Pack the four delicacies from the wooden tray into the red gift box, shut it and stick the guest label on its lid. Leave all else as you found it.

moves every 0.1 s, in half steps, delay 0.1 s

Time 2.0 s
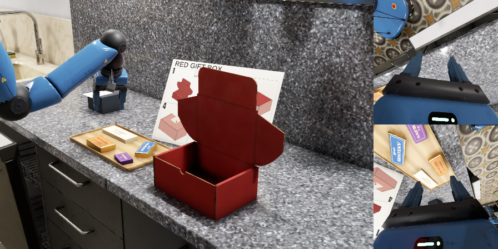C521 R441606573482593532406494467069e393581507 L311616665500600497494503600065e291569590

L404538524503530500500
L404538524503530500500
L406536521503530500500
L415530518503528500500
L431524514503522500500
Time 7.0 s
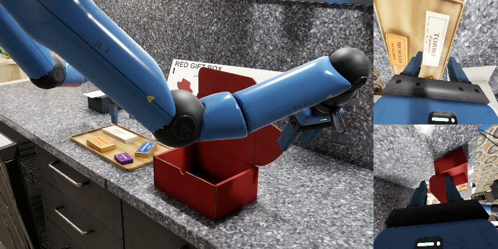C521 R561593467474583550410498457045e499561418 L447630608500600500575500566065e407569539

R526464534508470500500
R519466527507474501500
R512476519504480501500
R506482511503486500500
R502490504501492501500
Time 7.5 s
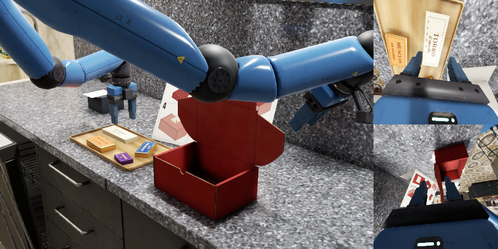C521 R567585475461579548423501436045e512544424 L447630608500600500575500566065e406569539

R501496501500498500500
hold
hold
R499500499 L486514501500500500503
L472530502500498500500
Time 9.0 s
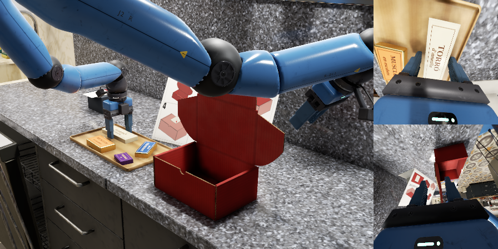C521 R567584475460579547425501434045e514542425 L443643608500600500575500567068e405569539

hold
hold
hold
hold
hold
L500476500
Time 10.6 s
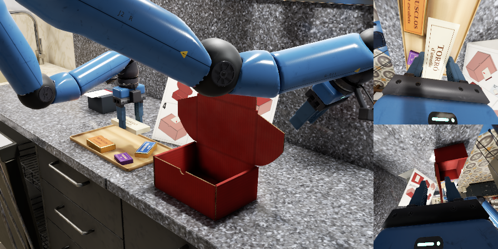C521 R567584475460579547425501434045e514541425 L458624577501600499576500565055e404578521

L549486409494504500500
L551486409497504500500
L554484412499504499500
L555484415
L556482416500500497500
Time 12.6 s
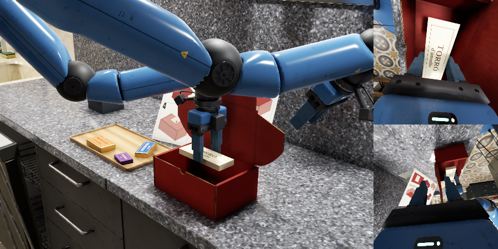C521 R567584475460579547425501434045e514542425 L516619506500600500574500567055e436566499

hold
L499504499
L500526500
L500550500
L500568500
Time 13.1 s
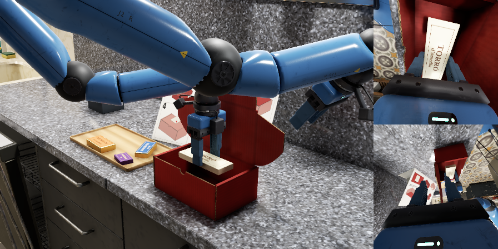C521 R567584475460579547425501434045e514542425 L516624505500600500574500567055e436566499

L499576499
L499566499
L500550500
L500538500
L500528500500500500516
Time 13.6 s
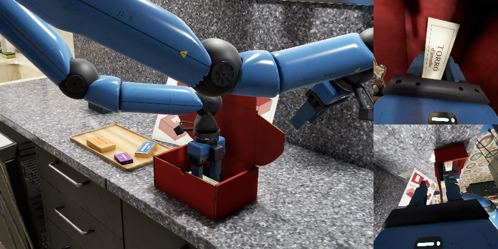C521 R567584475460579547425501434045e514542425 L516641505500600500574500567055e438564499

L500514500
hold
L497502500
hold
hold
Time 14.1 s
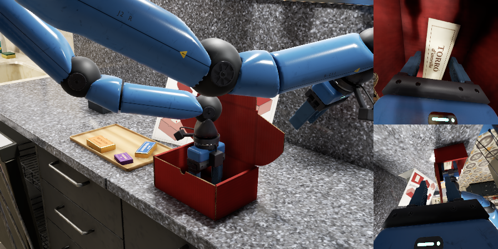C521 R567584475460579547425501434045e514542425 L515644505500600500574500567071e439563499

hold
hold
hold
hold
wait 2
L500474500
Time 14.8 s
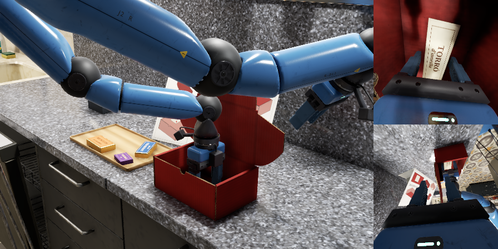C521 R567584475460579547425501434045e514541425 L515644505500600500574500567071e439563499

L500446500
L497424500
L496408502
L486404506500502500500
L474412514500502500503
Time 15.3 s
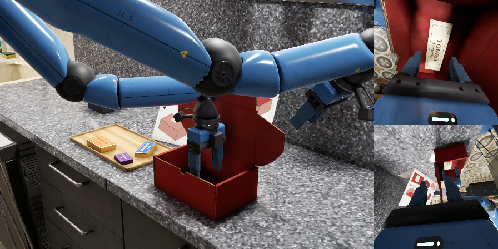C521 R567584475460579547425501434045e514541425 L515628506500600500574500567071e436566499

L450442536501504501500
L427472555501504501500
L417494566499504501500
L419506570499504501505
L422510573
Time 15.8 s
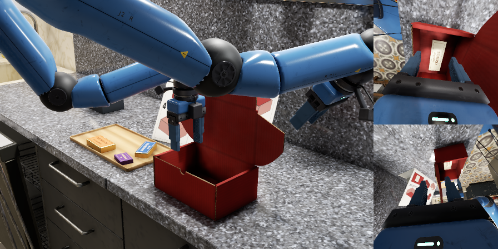C521 R567584475460579547425501434045e514541425 L501615516501600500576499565071e423574502

L425512572499502501506
L426512574
L426510574
L426508574
L426506574501502501503
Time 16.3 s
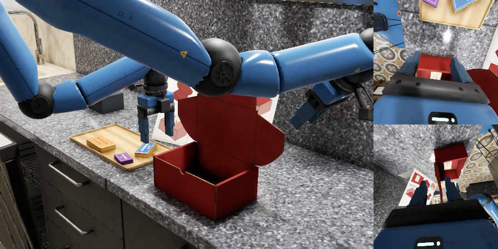C521 R567584475460579547425501434045e514541425 L480618537501600499577500564077e409580506

L426504574
L426502574
L425500572503500500500
L425500572
L425500572
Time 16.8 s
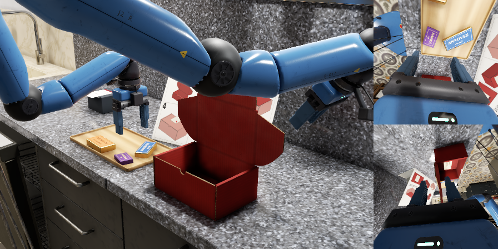C521 R567584475460579547425501434045e514541425 L459619557501600500578500563080e399582509

L425502572503502503500
L423506571
L425514567
L433526558501502499500
L446536546500502500500
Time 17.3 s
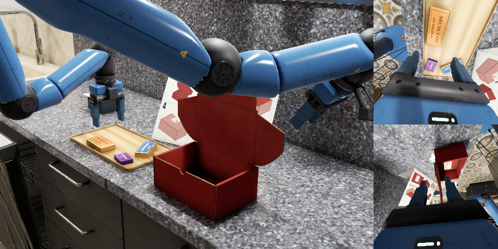C521 R567584475460579547425501434045e514542425 L438620577500600501578499562080e394582513

L469538526
L488532511
L497520503
hold
hold
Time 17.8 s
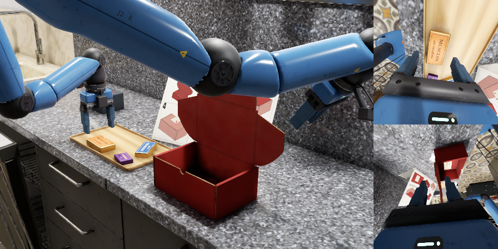C521 R567584475460579547425501434045e514542425 L430629584500600500579500561080e391582514

hold
L500516500
L501534501
L503540500499500501500
L501538501
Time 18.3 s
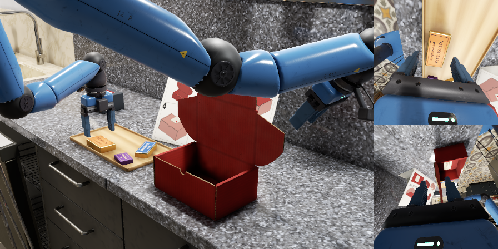C521 R567584475460579547425501434045e514542425 L430633584500600500579500561080e391582514

L501534501
L500528500
L499516499
hold
hold
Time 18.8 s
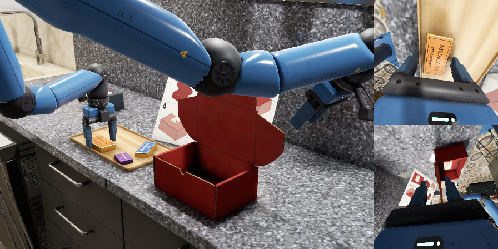C521 R567584475460579547425501434045e514542425 L431641584500600500579500561080e392582514

L500498500500500500469
hold
hold
hold
hold
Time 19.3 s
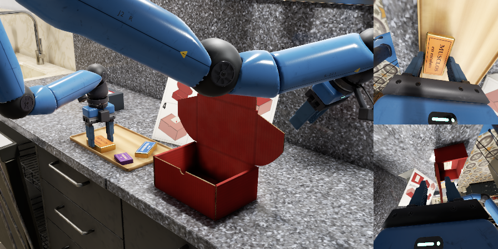C521 R567584475460579547425501434045e514542425 L431641584500600500579500561058e392582514

hold
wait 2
L500476500
L503450497
L520436483
L538434467501498501500
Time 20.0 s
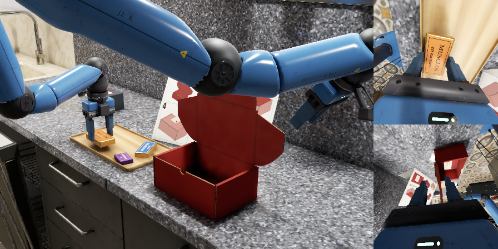C521 R567584475460579547425501434045e514542425 L431634583500600500579500561058e392582514

L557444451501496499500
L570456439
L577468432497498497500
L579474429
L579478429497500497500
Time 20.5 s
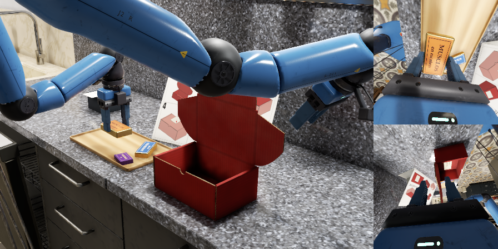C521 R567584475460579547425501434045e514541425 L449622568501600500577499563058e395582511

L578482427496500496500
L578484425
L578484425
L578484425
L575484425499498499500
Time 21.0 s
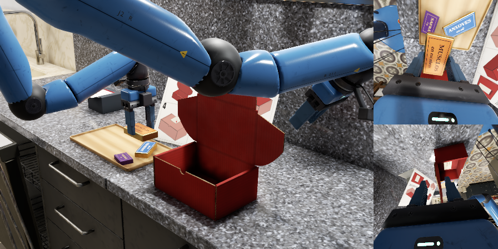C521 R567584475460579547425501434045e514542425 L471617547502600499577499563058e403581508

L575482425500498497500
L575482425
L573484423501498499500
L575486422503498497500
L576486423503498497500
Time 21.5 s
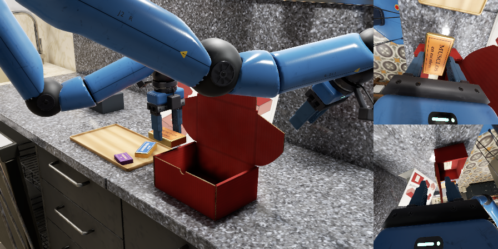C521 R567584475460579547425501434045e514542425 L492613526503600500576498565058e415577505

L575488425501498499500
L576496426500498500500
L577504429501498501500
L571514438500498503500
L561524450496498504500
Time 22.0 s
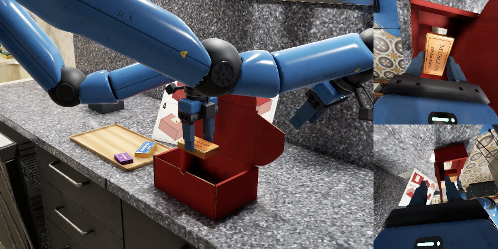C521 R567584475460579547425501434045e514542425 L513613506502600502575497566058e431569499

L539530471
L519530488499498501500
L505518497
hold
hold
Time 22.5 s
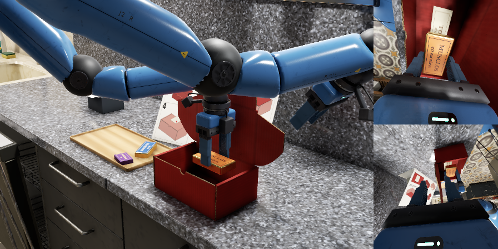C521 R567584475460579547425501434045e514542425 L521619500499600500574500567058e441561496

hold
L499520501
L500542500
L500554500
L500556500
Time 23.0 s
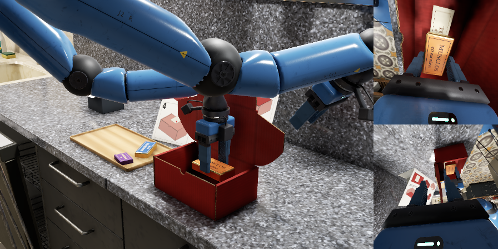C521 R567584475460579547425501434045e514542425 L521625500499600500574500567058e441561496

L497548500
L500536500
L500528500
L499522499499500499516
L497512500
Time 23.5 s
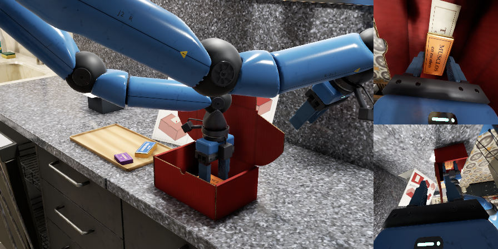C521 R567584475460579547425501434045e514542425 L520637500499600500574500567058e443560496

hold
hold
hold
hold
L500476500
L501450499
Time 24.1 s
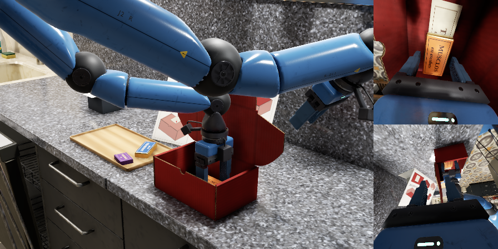C521 R567584475460579547425501434045e514542425 L520638500500600500574500567074e443560497

L499426499
L494414500503498500500
L478424510503488500500
L459442522503476500500
L444466536501468499500
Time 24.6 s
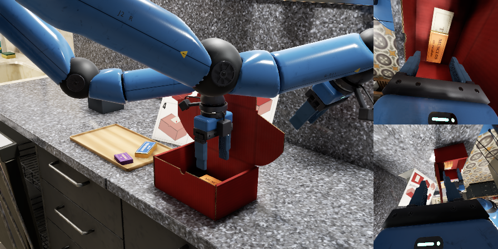C521 R567584475460579547425501434045e514541425 L519619501501600501571499570074e438564496

L439484545501464499503
L435496552500464500500
L432502555499464501500
L431506559497464503500
L434508562497464500500
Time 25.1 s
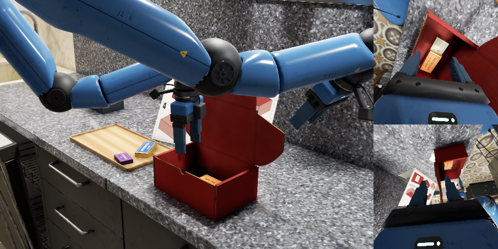C521 R567584475460579547425501434045e514541425 L502615513502600502545498589077e424574500

L434508562497464500500
L433506563499464501500
L433506563499466501500
L433506563500466500500
L434506562501464501500
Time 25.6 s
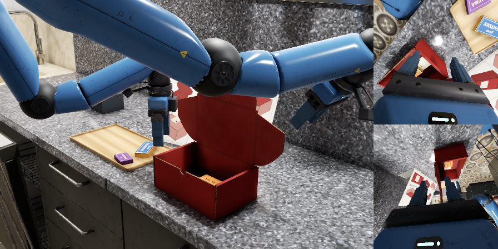C521 R567584475460579547425501434045e514541425 L483617531501600499512501599077e410579505

L437508559501464501500
L438510555501464501500
L439510553501464501500
L442514550501466501500
L447520544501466501500
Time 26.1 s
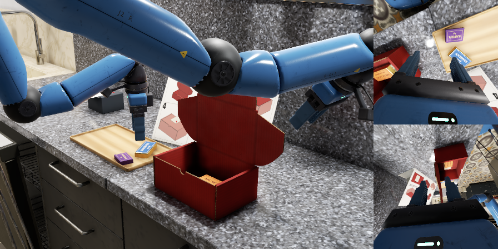C521 R567584475460579547425501434045e514542425 L466619547501600500477500597077e400582506

L457526537501468501500
L465532528499474501500
L478534515499484501500
L492532506500492500500
L499520501
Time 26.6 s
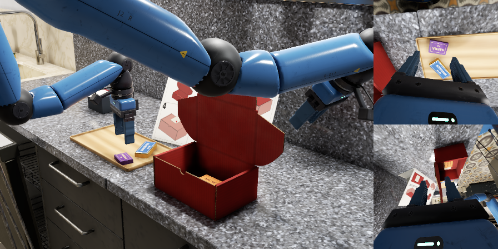C521 R567584475460579547425501434045e514542425 L455627556500600500453500588077e394583506

hold
hold
hold
L499520499500502500500
L499540499
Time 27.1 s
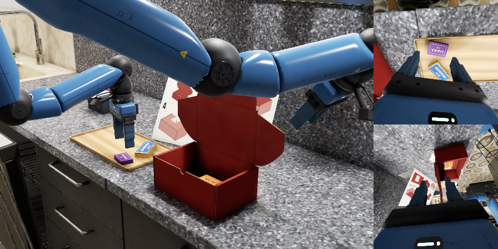C521 R567584475460579547425501434045e514542425 L455630556500600500452500588077e394583505

L500546500
L500544500
L500538500
L500532500
L499518501
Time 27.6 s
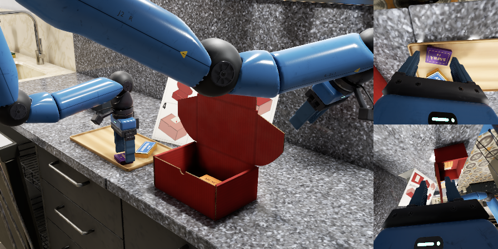C521 R567584475460579547425501434045e514542425 L455642556500600500452500588077e393583505

hold
hold
L500498500500502500474
hold
hold
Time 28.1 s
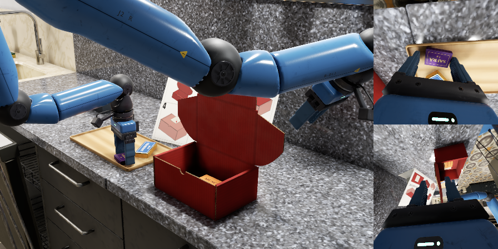C521 R567584475460579547425501434045e514542425 L454643556500600500453500588077e393583505

L499500499
hold
hold
L500500500
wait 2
L500500500500500500490
L500496500
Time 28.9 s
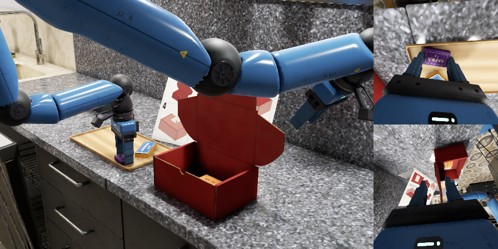C521 R567584475460579547425501434045e514541425 L454643556500600500453500588058e393583505

L500478500
L501456499
L509446492500510500500
L520444483501522501500
L530452476501528501500
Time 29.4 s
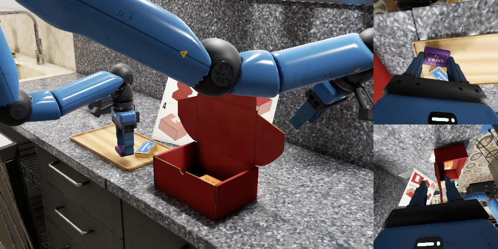C521 R567584475460579547425501434045e514542425 L456634555500600500458500591058e394583505

L535462470499532501500
L539470465499536501500
L545472462497536500500
L544474459497536500500
L547476456499536501500
